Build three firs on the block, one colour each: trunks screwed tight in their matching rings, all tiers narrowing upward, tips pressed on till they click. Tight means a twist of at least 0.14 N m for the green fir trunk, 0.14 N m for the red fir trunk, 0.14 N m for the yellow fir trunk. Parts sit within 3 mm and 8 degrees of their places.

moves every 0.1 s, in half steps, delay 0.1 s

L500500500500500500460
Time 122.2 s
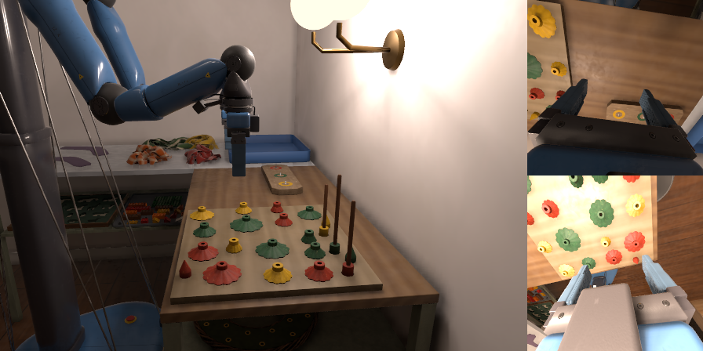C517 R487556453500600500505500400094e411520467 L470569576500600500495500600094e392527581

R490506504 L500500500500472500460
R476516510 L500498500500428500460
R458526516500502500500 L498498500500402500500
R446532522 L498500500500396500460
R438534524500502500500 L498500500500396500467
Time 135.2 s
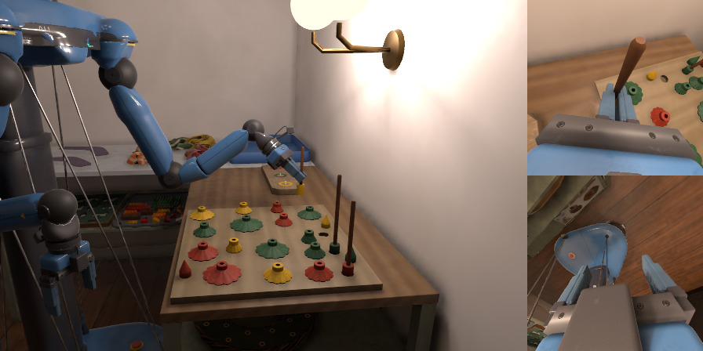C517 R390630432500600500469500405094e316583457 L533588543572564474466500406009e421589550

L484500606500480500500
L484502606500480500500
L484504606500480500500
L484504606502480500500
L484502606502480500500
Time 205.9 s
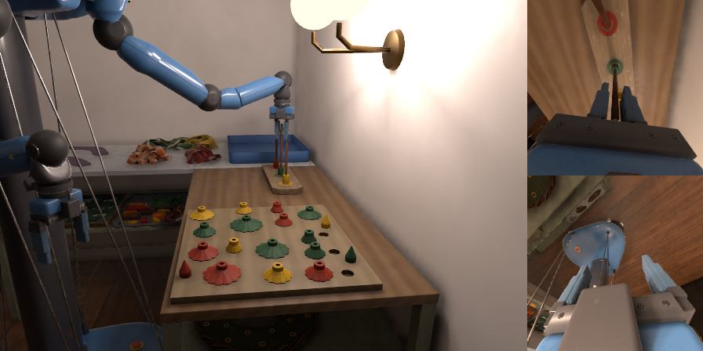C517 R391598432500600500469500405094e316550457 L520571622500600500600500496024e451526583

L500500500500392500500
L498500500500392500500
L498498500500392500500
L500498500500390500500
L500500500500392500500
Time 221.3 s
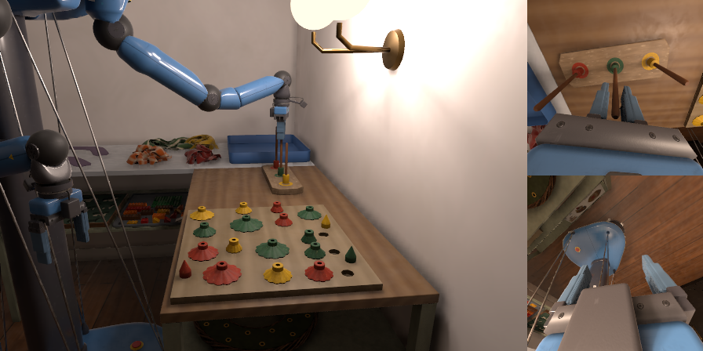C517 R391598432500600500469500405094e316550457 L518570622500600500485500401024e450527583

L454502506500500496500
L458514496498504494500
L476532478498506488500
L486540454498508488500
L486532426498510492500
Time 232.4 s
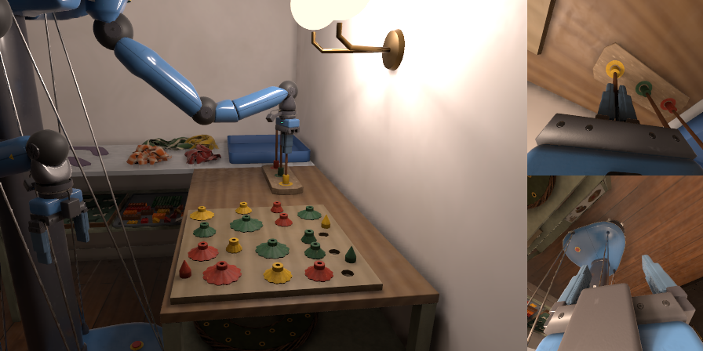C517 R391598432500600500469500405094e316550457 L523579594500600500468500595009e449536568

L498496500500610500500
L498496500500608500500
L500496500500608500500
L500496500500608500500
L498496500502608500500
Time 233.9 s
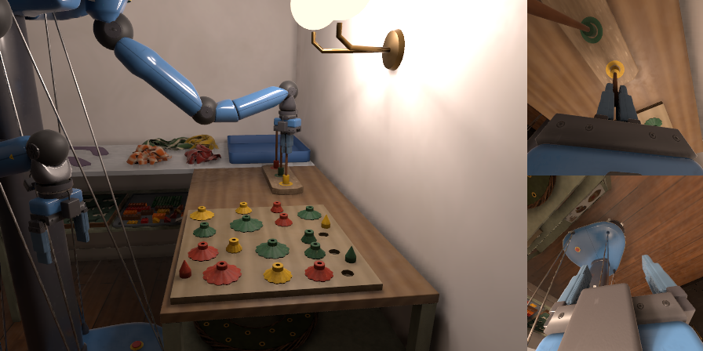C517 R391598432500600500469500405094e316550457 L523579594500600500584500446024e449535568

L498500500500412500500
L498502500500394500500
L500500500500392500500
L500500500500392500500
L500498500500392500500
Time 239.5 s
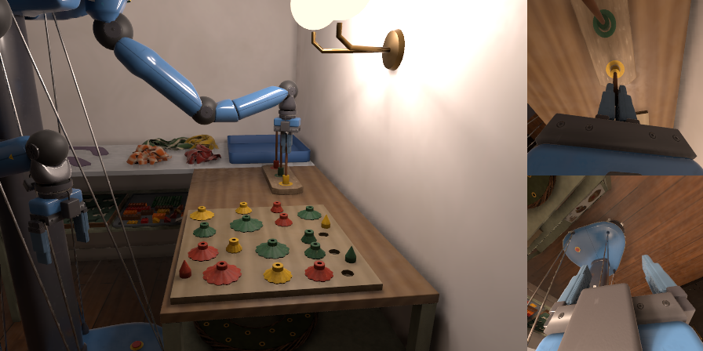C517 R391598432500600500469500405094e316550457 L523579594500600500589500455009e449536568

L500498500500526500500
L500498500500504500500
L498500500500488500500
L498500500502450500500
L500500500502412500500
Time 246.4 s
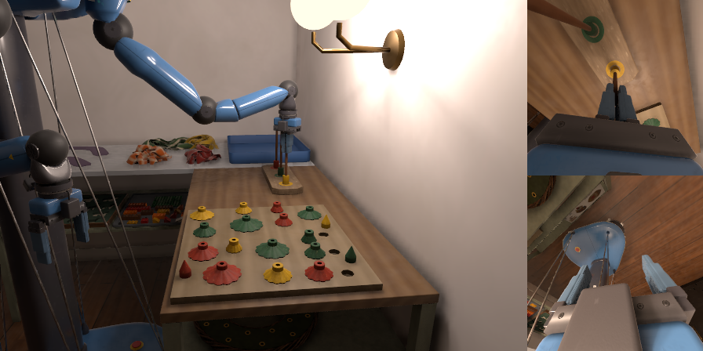C517 R390598432500600500469500405094e316550457 L523579594500600500585500447009e449535568

hold
hold
hold
L500500500500476500500
L498500500500432500500
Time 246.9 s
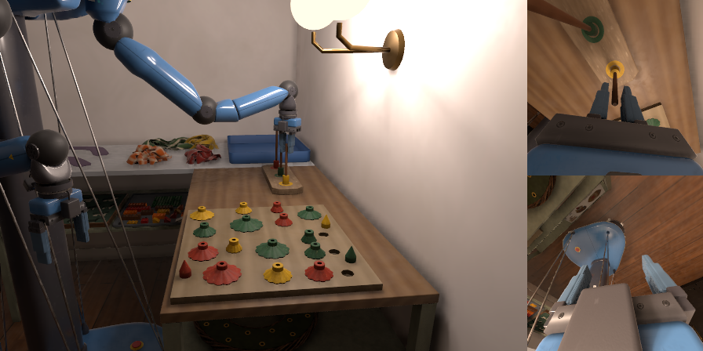C517 R391598432500600500469500405094e316550457 L523579594500600500588500453024e449535568

L498500500500402500500
L500500500500394500500
L502498500502392500500
L500498500500392500500
L500500500500392500500
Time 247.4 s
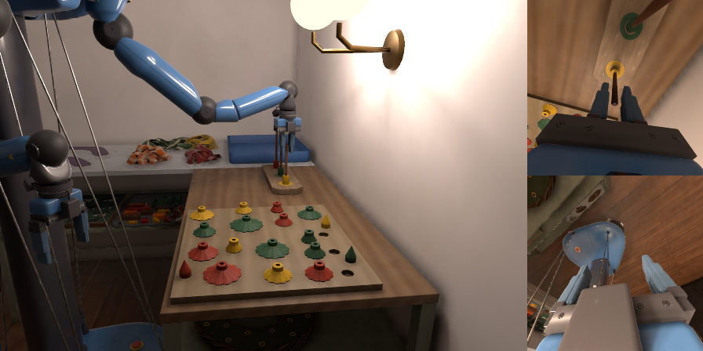C517 R391598432500600500469500405094e316550457 L523579594500600500588500548024e449536568

L500500500500392500500
L500498500500394500500
L498500500500392500500
L500500500500392500500
L500500500500392500500
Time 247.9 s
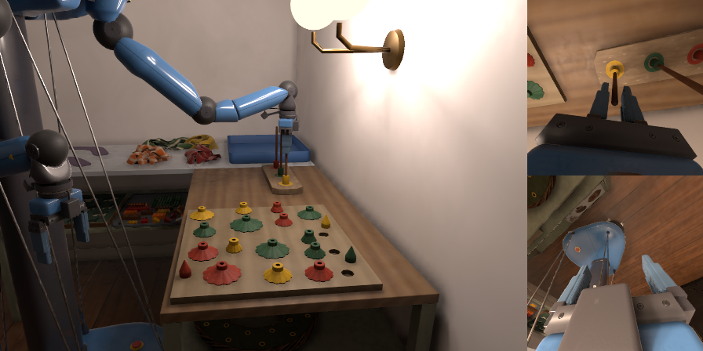C517 R391598432500600500469500405094e316550457 L523579594500600500504500600024e449536568

L500498500500392500500
L500498500500392500500
L500498500500392500500
L500500500500392500500
L498500500500392500500
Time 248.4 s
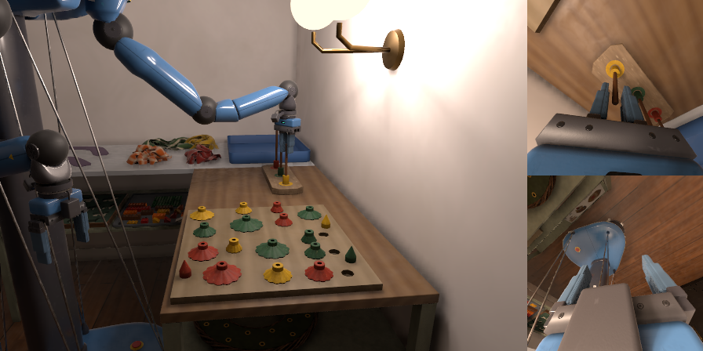C517 R391598432500600500469500405094e316550457 L523579594500600500416500554024e449535568

L498500500500394500500
L500500500500392500500
L500500500500392498500
L500500500500392498500
L500500500500392500500
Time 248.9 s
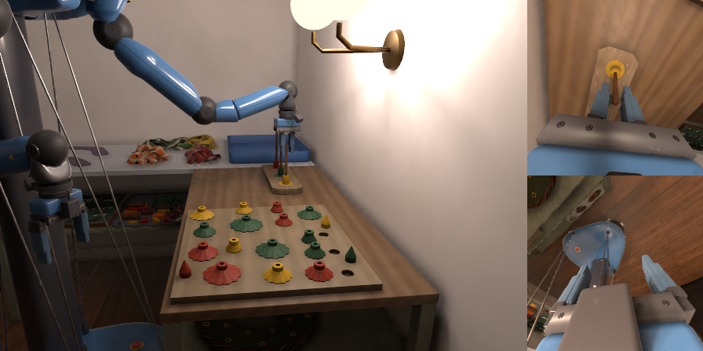C517 R391598432500600500469500405094e316550457 L523579594500600500410500456024e449536568

L500498500500392500500
L500498498500392500500
L492498502500416500518
L480496506500462500500
L466498512500490498500
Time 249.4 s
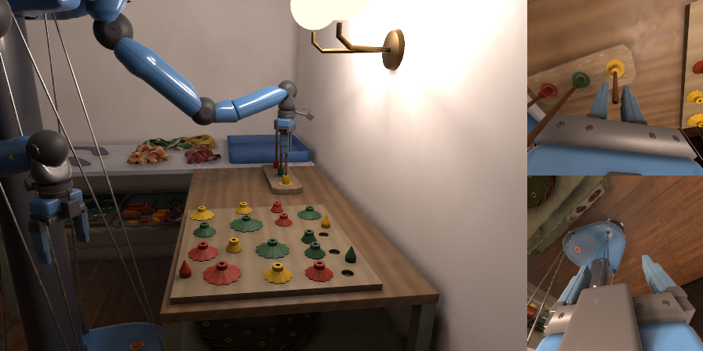C517 R391598432500600500469500405094e316550457 L521578594500600500468500405024e448537568

L458500514498498496500
L466508512496496490500
L484520508494492482500
L498526502494490476500
L500526498492486472500
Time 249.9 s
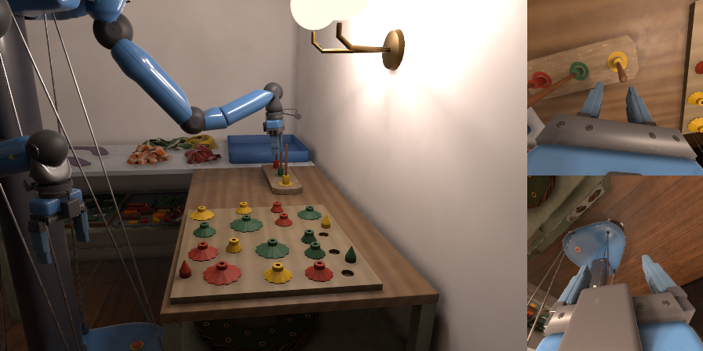C517 R390598432500600500469500405094e316551457 L515582597514599497474500404042e436546568

L496524494492486468500
L490520494494484468500
L488518494494484468500
L490518494494486466500
L492520494496486466500
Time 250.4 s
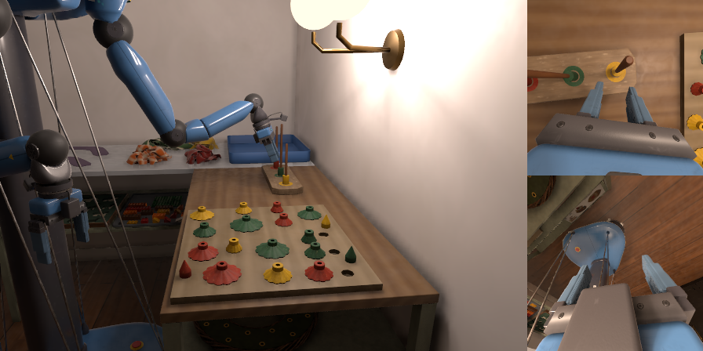C517 R390598432500600500469500405094e316551457 L513588595544590495488500401042e419557563

L494522492498484468500
L494524492498484468500
L492522492500484466500
L494522494500486468500
L500522494500488472500
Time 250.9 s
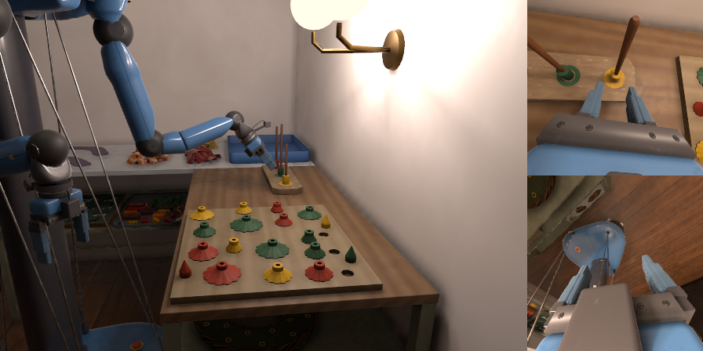C517 R390598432500600500469500405094e316551457 L511594593569572502503500400042e401563555

L510524496502490478500
L518522498502494488500
L518516500
L510506502500500498500
hold
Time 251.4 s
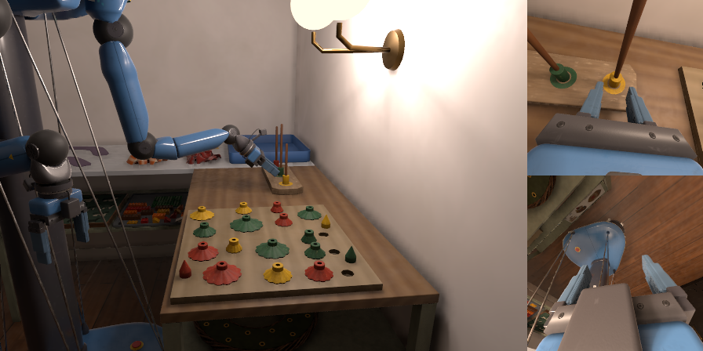C517 R391598432500600500469500405094e316550457 L514599593576564506507500400042e398563553

hold
hold
hold
L510508500
L524516502500498500500
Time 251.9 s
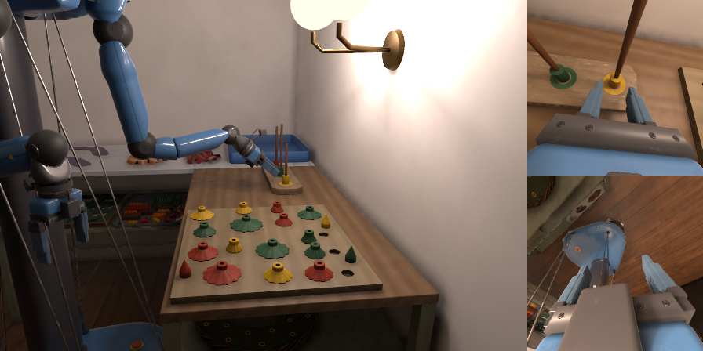C517 R390598432500600500469500405094e316550457 L515599593577564506507500400042e399563553

L536522504
L542526502
L538522502
L528516502
L514508502
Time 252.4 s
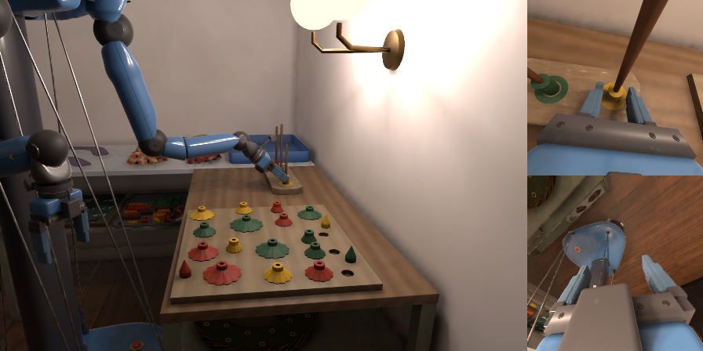C517 R391598432500600500469500405094e316550457 L525605594576564506508500400042e408561557

hold
hold
L498498500500500500460
L500500500500500500460
L500500500500500500460
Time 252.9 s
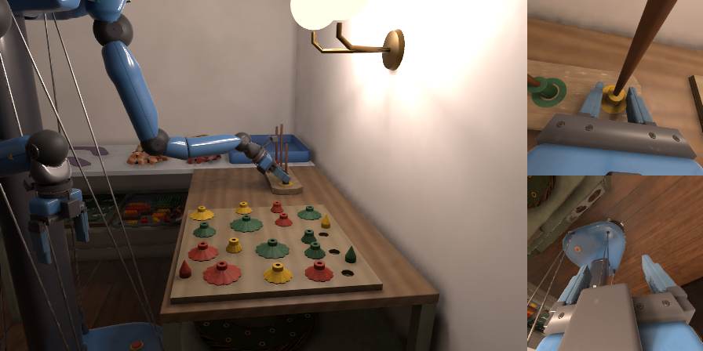C517 R390598432500600500469500405094e316550457 L525605594577564507508500400039e408561557

L500500498500500500461
hold
hold
hold
L500498500500504500500
L500498500500510500500
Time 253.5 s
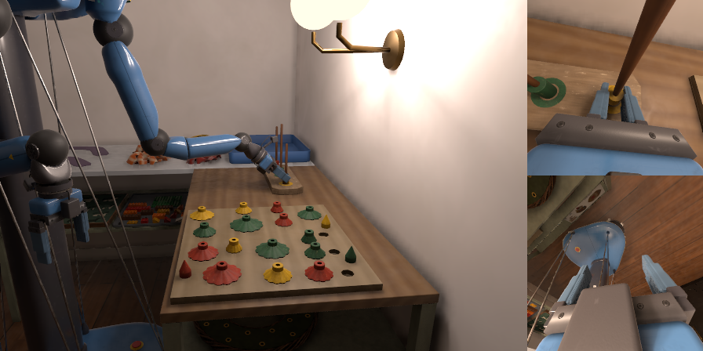C517 R391598432500600500469500405094e316550457 L525605594577564506507500400024e408561557

L500500498500518500500
L500498498500524500500
L500500498500528502500
L500500498500532500500
L500500498500534500500
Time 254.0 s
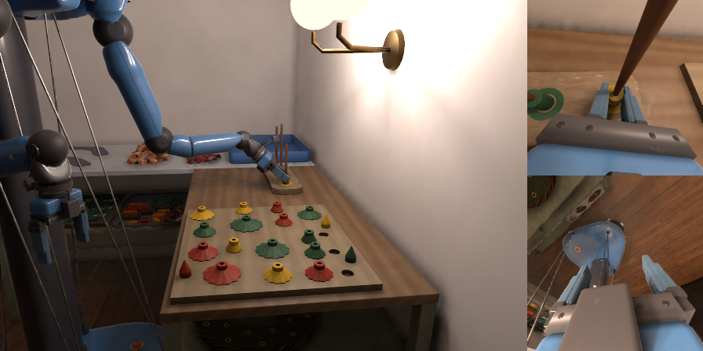C517 R390598432500600500469500405094e316550457 L525605593576564488484500401024e412560561

L500500498500532500500
L498498498500530500500
L498498498500528500500
L500498498500520500500
L500498500500512500500
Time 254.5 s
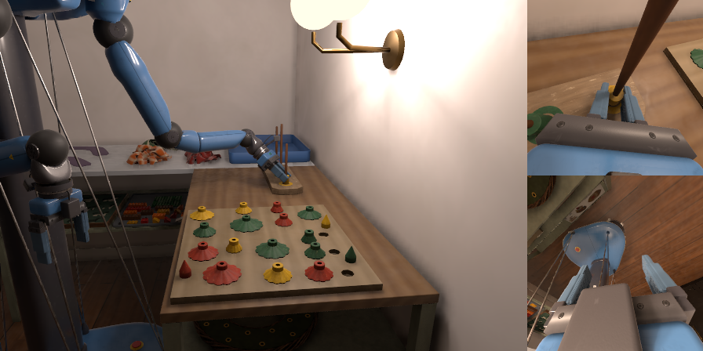C517 R391598432500600500469500405094e316550457 L525605593570564469460500408024e418556567

hold
hold
L500498500500502500500
hold
L500498500500502500518
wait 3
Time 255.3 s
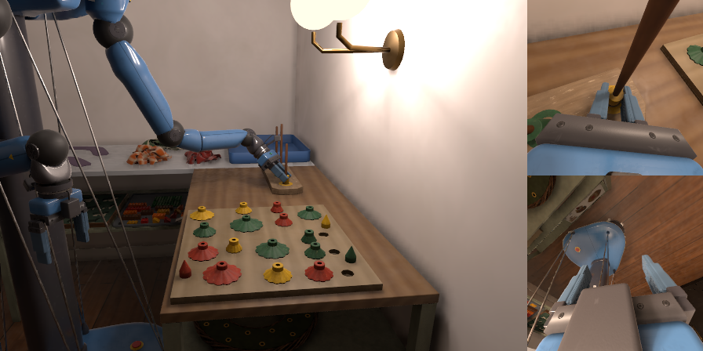C517 R391598432500600500469500405094e316550457 L525605593569564467457500409024e419556568

hold
hold
L492498502
L482492508
L468484514
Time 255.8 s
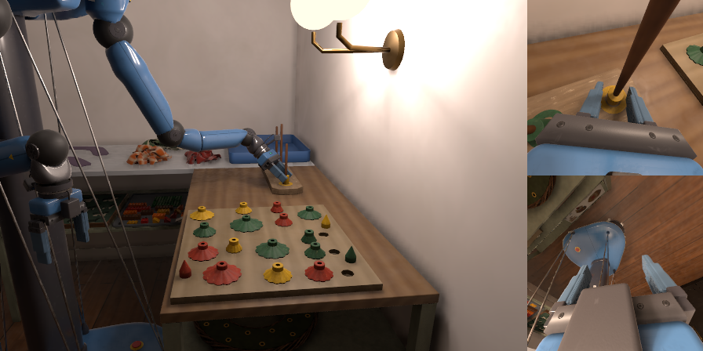C517 R391598432500600500469500405094e316550457 L524605593569564467457500410042e418556568

L456476524500498500500
L456476530500490500500
L468480534500480500500
L476488536500472500500
L480490542500468500500
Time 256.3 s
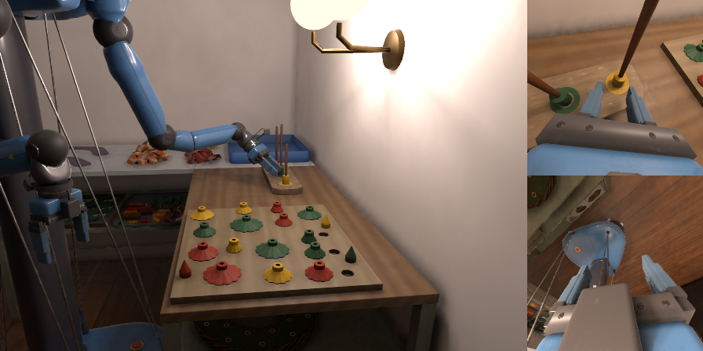C517 R390598432500600500469500405094e316550457 L514599601572564475467500406042e409560565

L482490544500466500500
L482490544500464500500
L482492544500464500500
L484492544502464500500
L488496540502468500500
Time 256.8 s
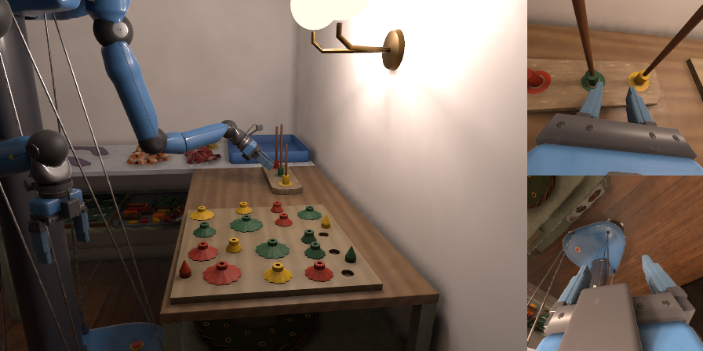C517 R390598432500600500469500405094e316550457 L509597613577564500500500400042e403562561

L496500534500474500500
L504506526500480500500
L516512516
L516510508500496500500
L508504504
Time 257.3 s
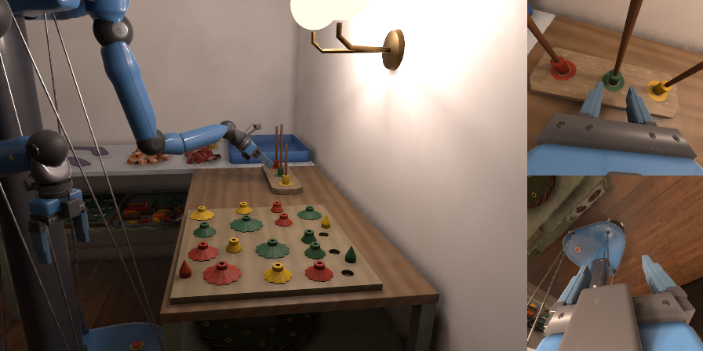C517 R390598432500600500469500405094e316550457 L510598620575564514518500402042e404561562

hold
hold
L510506500
L524514504
L538522508
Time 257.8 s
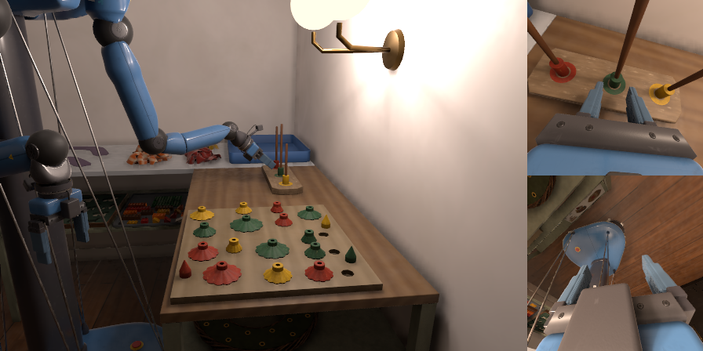C517 R390598432500600500469500405094e316550457 L512600621575564514519500402042e407561563

L544526508
L538522506
L526516504
L512508502502500500500
hold
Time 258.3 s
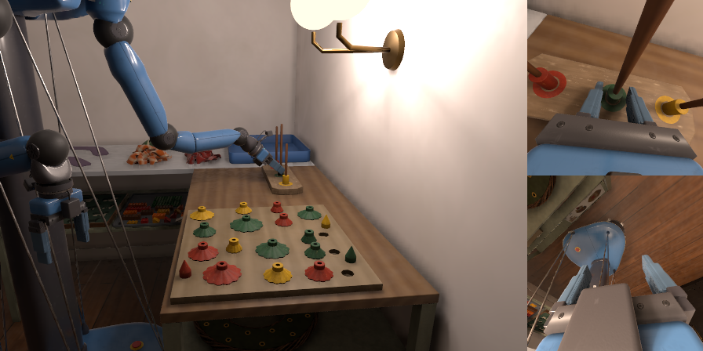C517 R391598432500600500469500405094e316550457 L522606623575564514518500402042e414558567

hold
L500500500500500500460
L500500500500500500460
L500500500500500500460
hold
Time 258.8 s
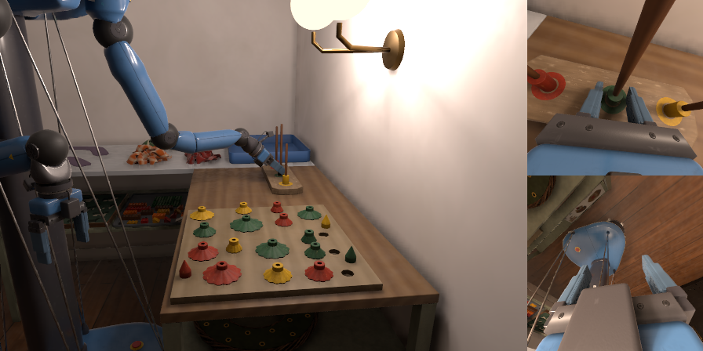C517 R391598432500600500469500405094e316550457 L522605623575564514518500402030e414558567

L500500500500500500470
hold
hold
L500498500500504500500
L500498500500510500500
L500498500500518500500
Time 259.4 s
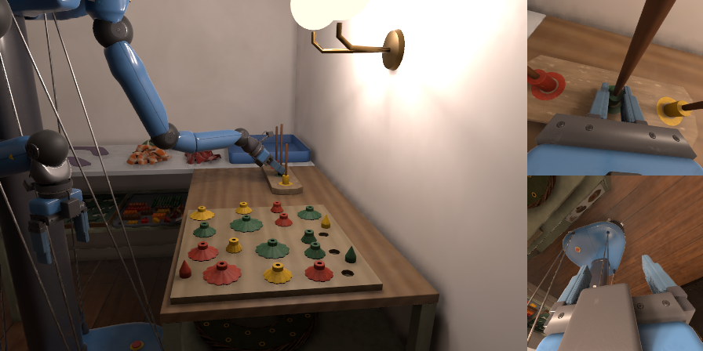C517 R391598432500600500469500405094e316550457 L522606623576564513516500401024e414558568

L500498498500524500500
L500500498500528500500
L500500498500532500500
L500500498500534500500
L500500498500532500500
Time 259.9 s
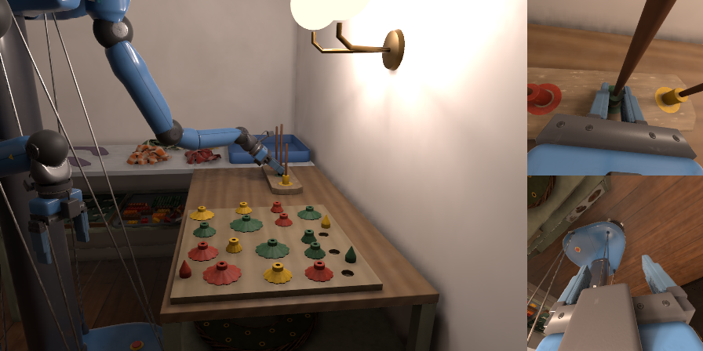C517 R390598432500600500469500405094e316550457 L522606622577564494492500400024e418554575

L498498498500530500500
L498498498500528500500
L498498498500522500500
L498498500500514502500
hold
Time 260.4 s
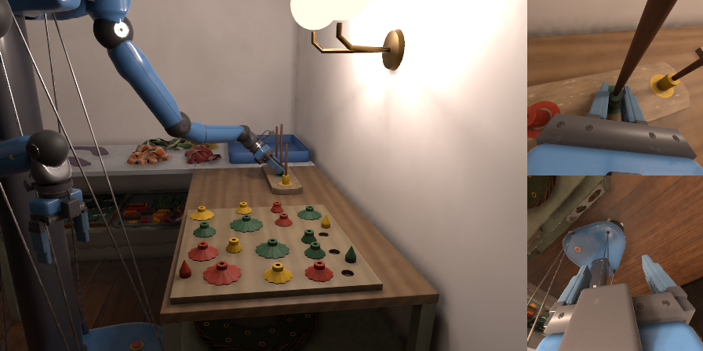C517 R391598432500600500469500405094e316550457 L522605622573564475468500405025e423549582

L500498500502502500500
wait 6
L500498500500500500517
hold
hold
hold
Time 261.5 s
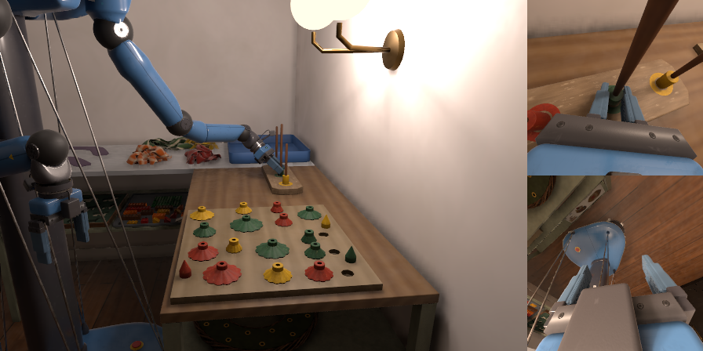C517 R391598432500600500469500405094e316550457 L522605622572564475467500406025e423548582

hold
hold
L492496502
L482490506
L470484512
